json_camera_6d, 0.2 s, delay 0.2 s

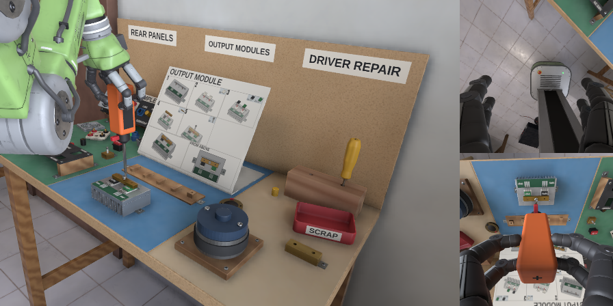R -234 -108 702, 12 77 62, -81 -29 52, 36, tips 18 -26 130, 18 26 130, -18 27 129, -18 -25 129. L -623 -99 629, -9 92 38, 100 7 7, 126, tips 18 74 147, 18 -74 147, -18 -74 147, -18 74 147. Base. Camera 1227, 9 -92 -38
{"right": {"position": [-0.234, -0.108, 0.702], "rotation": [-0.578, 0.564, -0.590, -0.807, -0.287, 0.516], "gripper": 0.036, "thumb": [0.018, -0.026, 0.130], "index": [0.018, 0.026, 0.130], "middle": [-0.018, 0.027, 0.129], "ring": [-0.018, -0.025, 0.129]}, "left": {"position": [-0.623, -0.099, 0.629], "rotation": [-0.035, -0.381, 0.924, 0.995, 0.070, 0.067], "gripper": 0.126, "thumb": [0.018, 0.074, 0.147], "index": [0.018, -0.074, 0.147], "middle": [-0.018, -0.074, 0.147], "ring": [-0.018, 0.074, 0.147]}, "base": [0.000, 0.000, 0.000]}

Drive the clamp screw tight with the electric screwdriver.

{"right": {"position": [-0.235, -0.099, 0.705], "rotation": [-0.578, 0.559, -0.594, -0.807, -0.285, 0.517], "gripper": 0.021, "thumb": [0.019, -0.009, 0.121], "index": [0.018, 0.001, 0.118], "middle": [-0.018, 0.003, 0.118], "ring": [-0.018, -0.003, 0.119]}, "left": {"position": [-0.623, -0.099, 0.629], "rotation": [-0.035, -0.381, 0.924, 0.995, 0.070, 0.067], "gripper": 0.126, "thumb": [0.018, 0.074, 0.147], "index": [0.018, -0.074, 0.147], "middle": [-0.018, -0.074, 0.147], "ring": [-0.018, 0.074, 0.147]}, "base": [0.000, 0.000, 0.000]}
